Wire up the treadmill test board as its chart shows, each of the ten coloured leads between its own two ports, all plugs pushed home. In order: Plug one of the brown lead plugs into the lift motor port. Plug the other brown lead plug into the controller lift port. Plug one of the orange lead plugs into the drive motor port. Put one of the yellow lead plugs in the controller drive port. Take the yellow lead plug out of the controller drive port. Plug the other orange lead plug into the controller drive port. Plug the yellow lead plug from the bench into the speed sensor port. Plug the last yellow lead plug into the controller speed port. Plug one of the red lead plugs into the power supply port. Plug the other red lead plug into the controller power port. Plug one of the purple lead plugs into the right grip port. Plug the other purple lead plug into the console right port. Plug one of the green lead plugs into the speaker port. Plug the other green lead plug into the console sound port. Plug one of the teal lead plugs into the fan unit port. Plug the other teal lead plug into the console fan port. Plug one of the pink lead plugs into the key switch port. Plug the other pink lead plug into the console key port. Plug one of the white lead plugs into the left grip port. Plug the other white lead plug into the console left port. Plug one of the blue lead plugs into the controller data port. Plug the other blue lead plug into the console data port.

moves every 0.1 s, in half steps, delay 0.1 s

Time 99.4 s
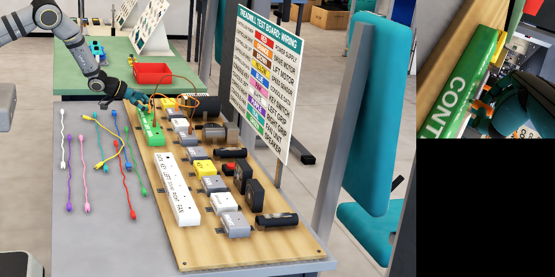C523 R461676725577549459548500588002t515528591i515548593m505538553e378588689

R500506500
R500512500
R497518501
R498524499
R497526498
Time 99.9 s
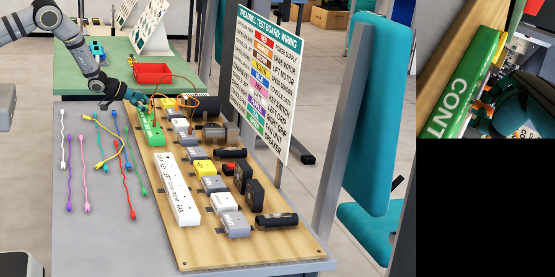C523 R461677726577548459548499588002t513529591i515548593m505538553e379589690

R498522499
R498514499
R500502500
R500500500
hold
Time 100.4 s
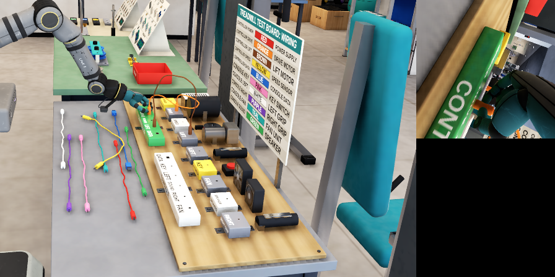C523 R461679725577548459548499588002t513529591i515548593m505538553e379590690

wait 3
R500498500t503512494i503487492
R500496500t499500500i500499500
Rt500499500i500501500
R500496500t500498500i500502500
R494492501t500498500i500503500
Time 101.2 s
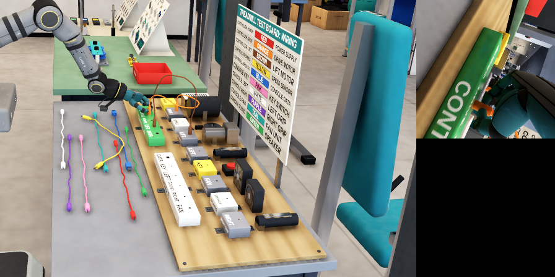C523 R460678726577549459547500588003t513527591i515548593m505538553e379590690

R485484505t500497500i500503500
R464466505t500493500i499508499m500499503e482464495
R445444505t500495500m500498506e469442490
R424414497t501498499m500498506
R413392492i500501499m500500506
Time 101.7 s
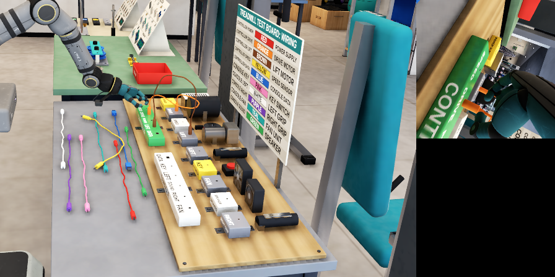C523 R454672727577549459547500588013t513521591i514557592m505537557e376585689

R407376491
R410376493m500500503
R427394496
R446420499m500500501
R469452500
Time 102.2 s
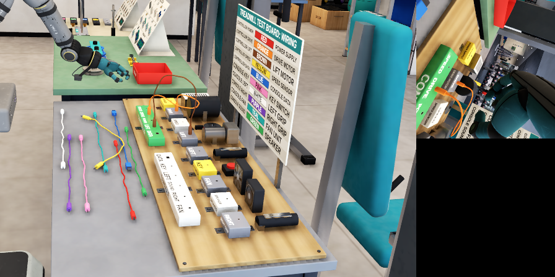C523 R438650726577549459547500588012t514522590i514557592m505536562e358564684

hold
hold
hold
hold
R498498499504500505500t500501500i500498500
R496496500510500514500t500504499i500496499m500500499
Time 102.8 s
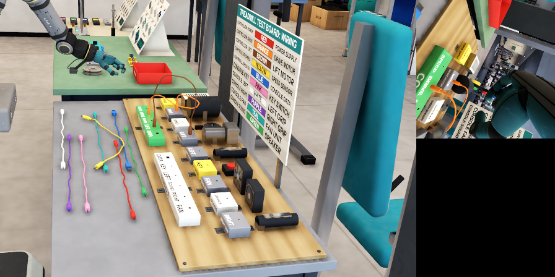C523 R434644726577549459547500588012t514522590i514557592m505537562e352560683

R493494500522500528500t500501500i500499500m499500500
R490494501532500539500m500500501
R490494501541500552500m500500501
R489494503548498559500
R490494501549498564500
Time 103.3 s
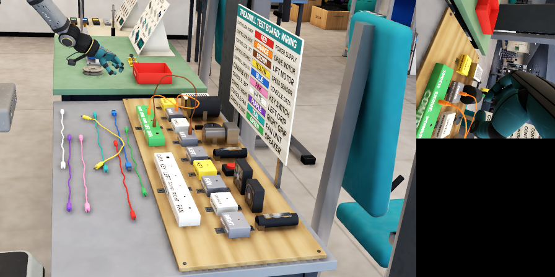C523 R431644726562572470548495588010t514523590i514555592m505536563e348557679

R485500498550496567500
R475508491550496567500
R464516487550494567500
R452526482550494567500e548530405
R445542482550492567500e554540414
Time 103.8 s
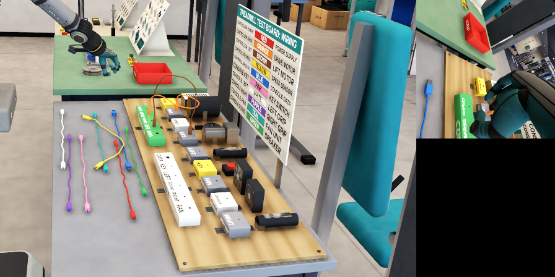C523 R425647726521598502550488586010t514523590i514556592m505536563e352558666

R449566484546492569500
R458588488542492572500
R470606491533494575500
R480614494526494575500
R484610495520496569500
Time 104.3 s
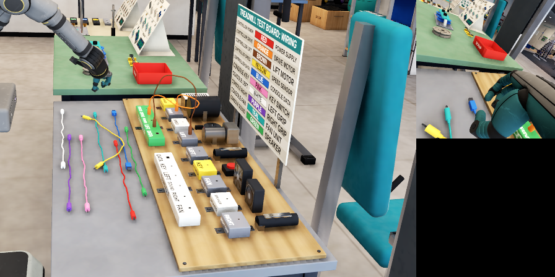C523 R414663725470591530552489584010t514523590i514556592m505536563e367570652

R486598496515496559500
R489574495511498542500
R492552497507500526500
R496530500504500512500
hold
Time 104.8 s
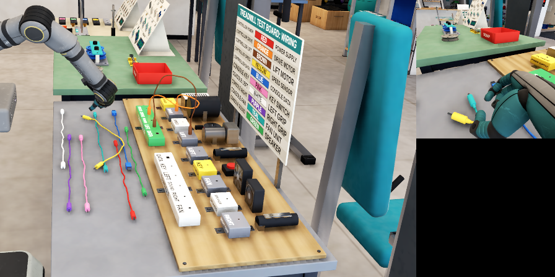C523 R411679724441571537553500585010t514523590i514556592m505536563e382590653

hold
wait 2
R492506505500496500500
R483514513500490500500
R467530522500480500500
R458540530500474500500
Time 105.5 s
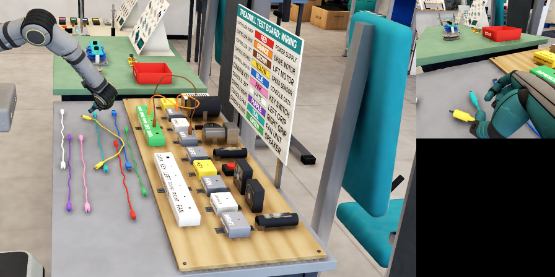C523 R410681725440571537552500586010t514523590i514556592m505536563e383593653

R456546529500476500500
R459544524500480500500
R473536513
R484526507t500502500i500497500
R493516503t501505500i501495500
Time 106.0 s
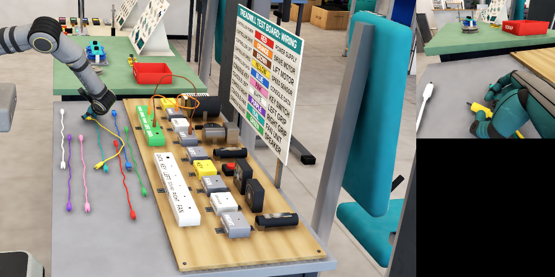C523 R402689730435571527538500593010t514523590i514556592m505536563e386599658

R496510502
R497508501t500503500i500495500
Rt500502500i500495500
Rt500498500i501495500
R497506501t500501499i501496498m500501500
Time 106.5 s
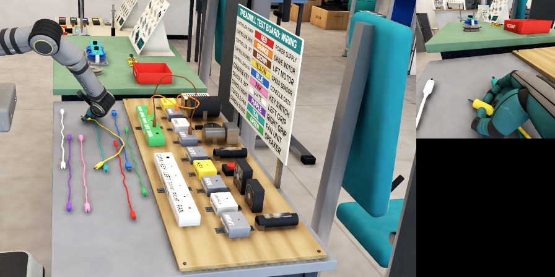C523 R400691730435571527537499593003t515527590i515550592m505536562e387601658

Rt501511494i502490493m500500498
Rt502519489i503484488m500500497
Rt502521487i504483486
Rt503522486i505480485m500500497
hold
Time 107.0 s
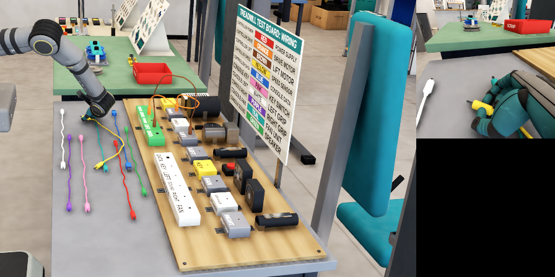C523 R400692730435571527537499593002t515527590i516548591m505536559e387601658

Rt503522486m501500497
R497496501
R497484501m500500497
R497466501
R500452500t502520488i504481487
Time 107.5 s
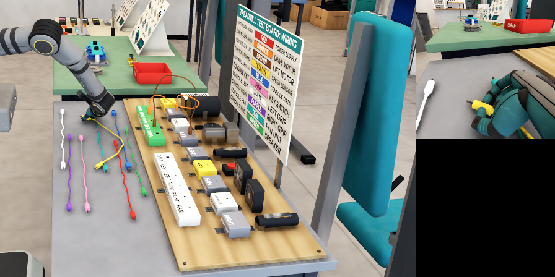C523 R400691730435571526537500593001t515528591i515548592m506536555e386600658

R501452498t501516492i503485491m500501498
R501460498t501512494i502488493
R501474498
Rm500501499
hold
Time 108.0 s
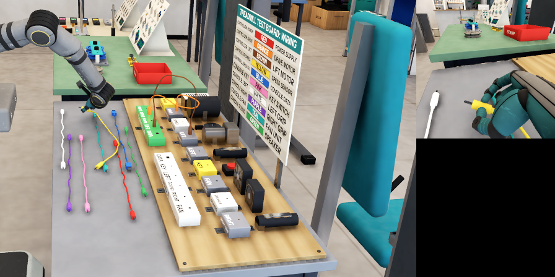C523 R400683730434571526537500593002t515528591i518548593m505537553e384594658

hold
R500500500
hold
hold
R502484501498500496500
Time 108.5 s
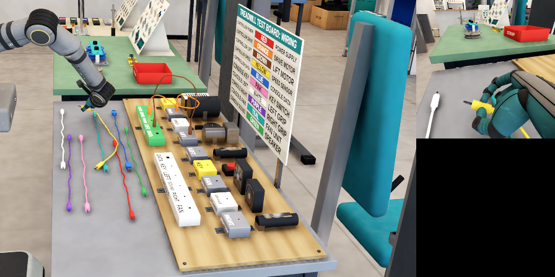C523 R400682730434571526537500593002t515528591i518547593m505538552e384593658

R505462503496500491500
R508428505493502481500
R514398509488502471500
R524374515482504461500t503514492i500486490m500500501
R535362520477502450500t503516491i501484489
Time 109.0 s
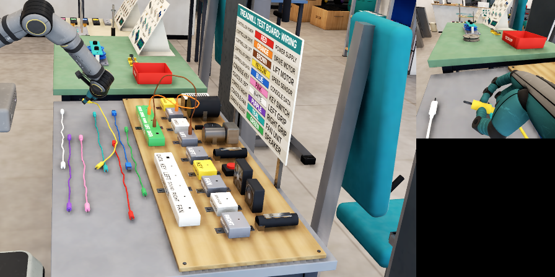C523 R401675731439576525537500593002t515528591i518547593m505538552e379584658

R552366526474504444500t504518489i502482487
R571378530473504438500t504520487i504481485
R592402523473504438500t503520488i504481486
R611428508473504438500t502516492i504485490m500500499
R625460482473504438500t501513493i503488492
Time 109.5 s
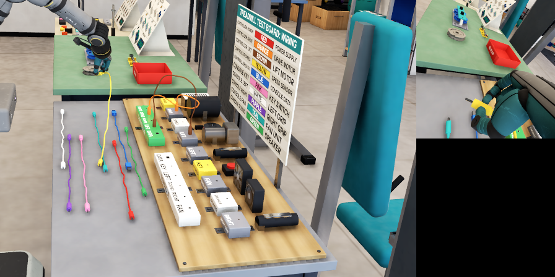C523 R414648736477597509540500592002t516528591i515547593m505538553e362564667

R632482460473504438500t501515491i503486490
R635500443470504439500t502517490i504484489
R635508431470504439500t502519488i504482487m500500501
R636512427470504439500t503521487i505480485
R637514425470504439500t503523485i505479483
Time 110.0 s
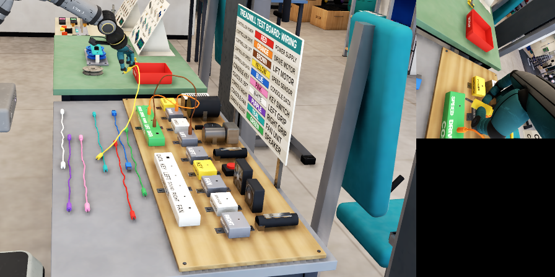C523 R439643730516598492543500590002t516528591i515547593m505538552e362564672

R637516425469506440500
R637520425469506440500
R636524427470504443500
R632530429472504447500
R622548437477502457500
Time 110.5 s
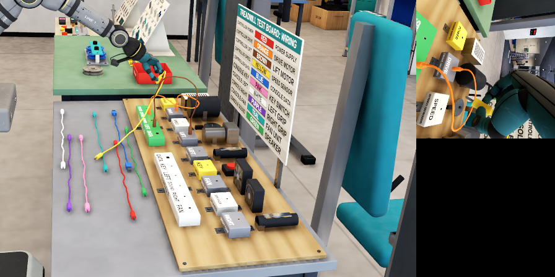C523 R469645715554579472546500589001t516528591i515547593m505538553e370572678

R608570448482502468500
R584596463488502481500
R562614477
R535614494
R516602505
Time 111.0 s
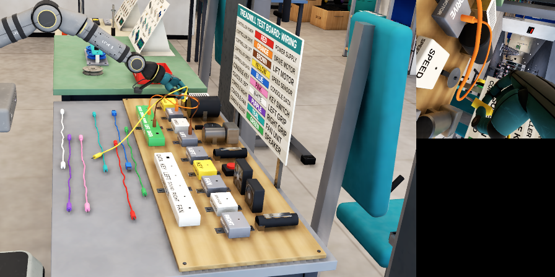C523 R493656704571559462547500588001t516528591i515547593m505538553e383592681

R499576516
R491552525t502521486i505480485
R487526532t502517489i504484488m500500499
R486510534t501513493i503487492
R487500528t500511494i502489493
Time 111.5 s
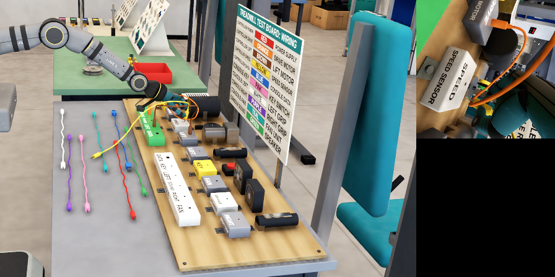C523 R495673707572558461548500588001t516528591i515547593m505538553e385603685

R491496518t501513493i503487492
R495498508
R498498503
hold
hold
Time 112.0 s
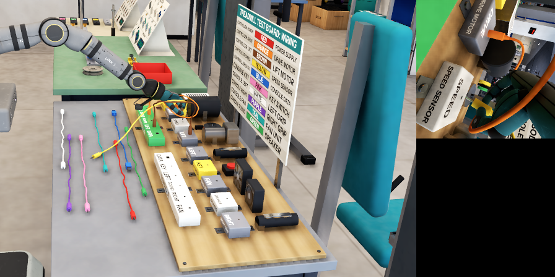C523 R493673712572558461548500588002t515528591i515547593m505538552e384603689

hold
hold
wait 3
R500504496498500499500
R502508494497500498500
R500512496
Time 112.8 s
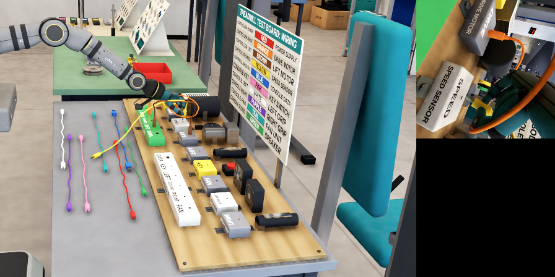C523 R493673711572558461548500588002t515528591i515547593m505538552e384603689

R498514499
R493512503
R491508504
Ri503486491m500500501
Rt502516491i504484489
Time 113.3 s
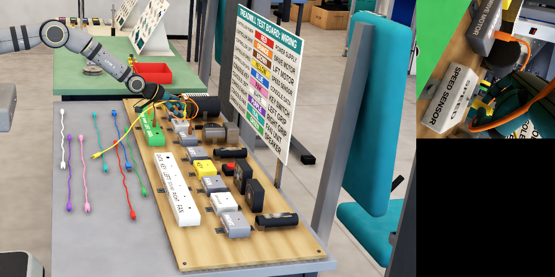C523 R493675711572556460548501588002t515528591i515547593m505538552e384604690

Rt502518489i504482487
Rt503520487i505481485
R498502499t503522486i505479484
Rt504524484i506478482
hold
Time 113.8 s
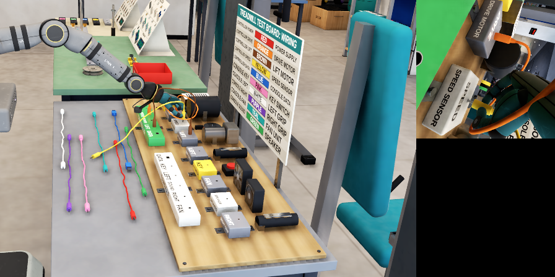C523 R493676712572556460548501588002t514528591i515547593m505538553e384604691

hold
Ri506477481
hold
R498504499
R498508499
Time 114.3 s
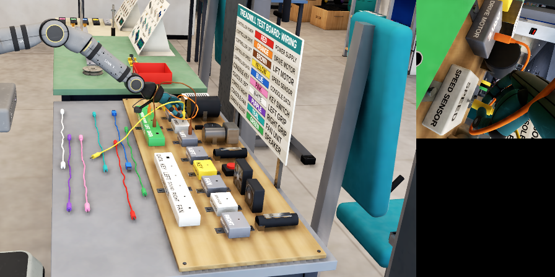C523 R493676712572556460548501588001t514528591i515547593m505538553e384604691

R497514498
R496522500
R494526498499500502500
R497526498e504514493
R497526498e504512490
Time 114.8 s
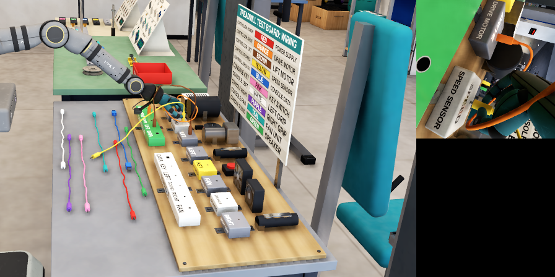C523 R492677712573556460548500588001t514529591i515548594m505538553e384605691

R498522496e504510493
R498516496
R497510498
R499506497
hold
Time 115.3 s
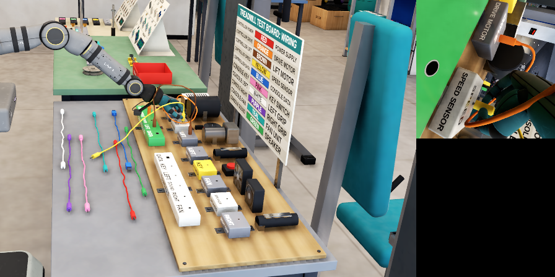C523 R492678712573556460548500588001t512529591i515548594m505538553e384606690

hold
R496508495499494502500
R495510497499486502500
R493514496501474503500
R495516497501468503500
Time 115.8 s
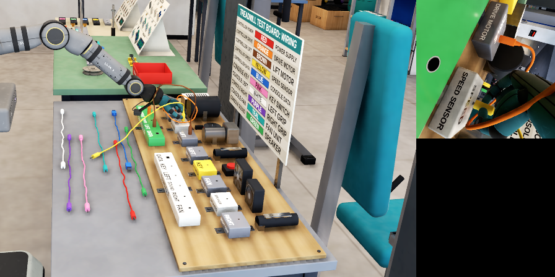C523 R492678712573556461546501589001t512529591i515548594m505538553e385605688

R495518497501480503500
R497514498499498502500
R497514498499520502500
R497514498499532502500
R498514496499534502500
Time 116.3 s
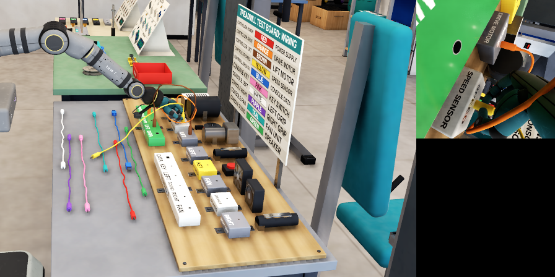C523 R492679712577556469537501593001t512529591i515548594m505538553e387606681

R498512496499530502500
R498508496499512502500
R498504496499496502500
R498502496499488502500
hold
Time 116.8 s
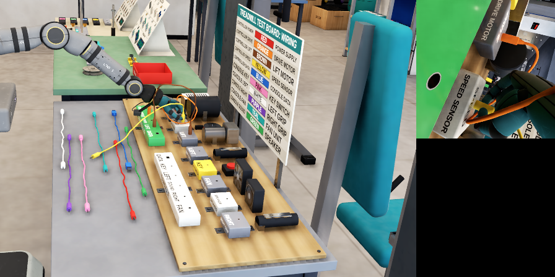C523 R492679712571556458551500586001t512529591i515548594m505538553e383607692

hold
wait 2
R498500499t505518489i505481486
R499498497t502507497i502492496
Rt500499500i500501500
R497496498t500499500
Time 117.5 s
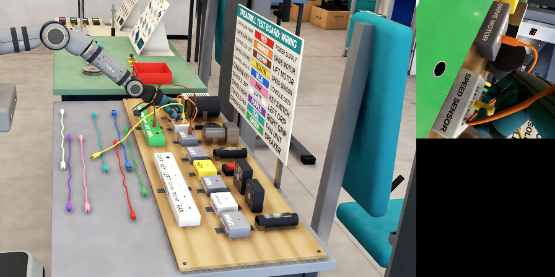C523 R492679712573556461547501588001t513529591i515548594m505538553e384606690

R493494500t499498500i499502500
R487488506t499497500i499502500
R474476515t500494500i499506499m500500501
R460466522t500493501i499508498m500499505
R450452527t502496499i500506498m500498506
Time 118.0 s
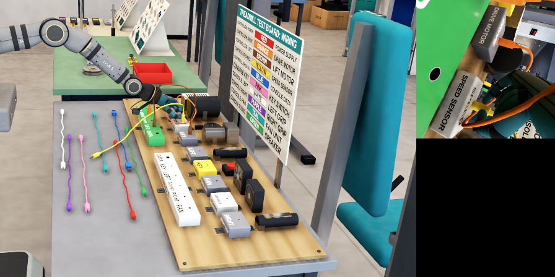C523 R490677712572557460547501588007t512525591i514552594m505538553e383603691

R446440525t502499499i500502498m500499506
R452416520m500500505
R458396511
R453382499
R444382491
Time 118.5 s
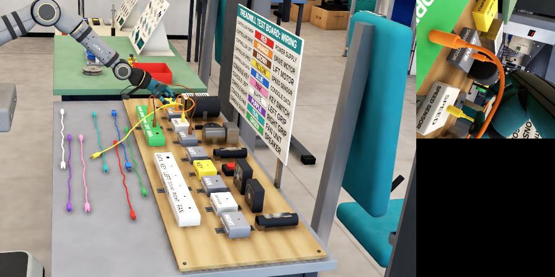C523 R480663717573556461547501588012t514522591i514557591m505536561e375587695

R443402485m500500501
R452430486
R470462488
hold
hold
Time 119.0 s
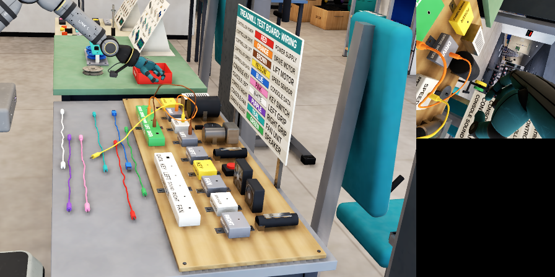C523 R470645715573556461547501588012t514522591i514557591m505536562e363571692

R501498498
hold
hold
hold
B504499500
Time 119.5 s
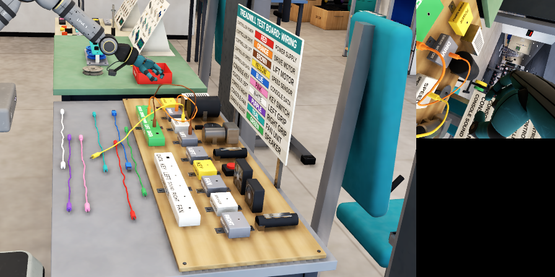C523 R469644715572557461547501588012t514522591i514557591m505536562e363570692

B516497501
B532493503
B545490504
B552488504
B552488504
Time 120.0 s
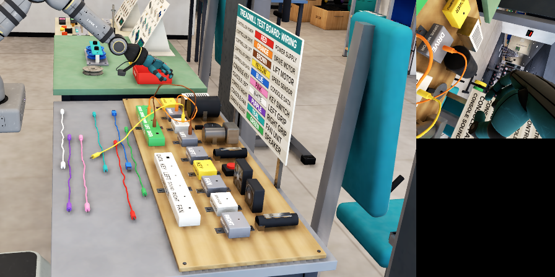C523 R480644716573556461547501588012t514522591i514557591m505536562e374571693

B545490504
B531493503
B514497501
hold
hold
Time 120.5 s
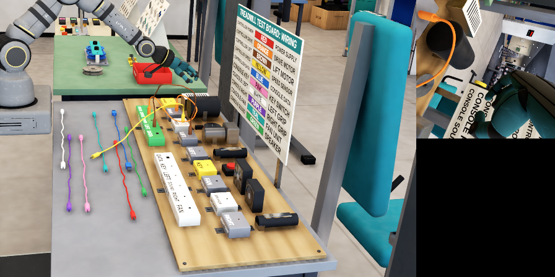C523 R500645718573557462546501589012t514522591i514557591m505536562e393570694

hold
hold
hold
hold
R492498490498496506500
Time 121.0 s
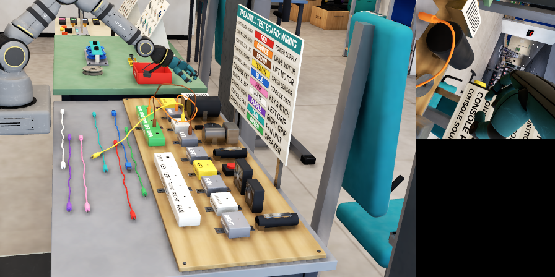C523 R499644718573557462546501589012t514522591i514557591m505536562e393570694

R483500482497492517500t500503499i500497499m500500499
R466500467492484531500t500501500i500499500m500501500
R452498453488478545500t500503499i500497499m500500499
R440494441485472557500t500500501i500500501m500500501
R432490431482470567500
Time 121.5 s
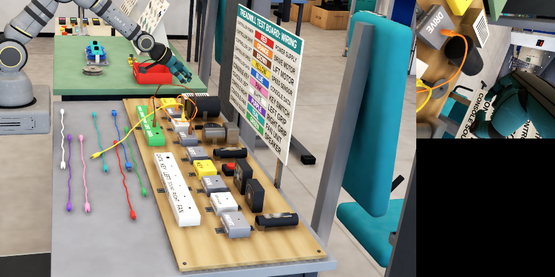C523 R493645713565567465536513592009t514524590i515555591m505537562e393567684

R427488428481470571500t500499500
R424488429481470575500
R422492429482472578500
R418496427480474580500
R414500422482474578500
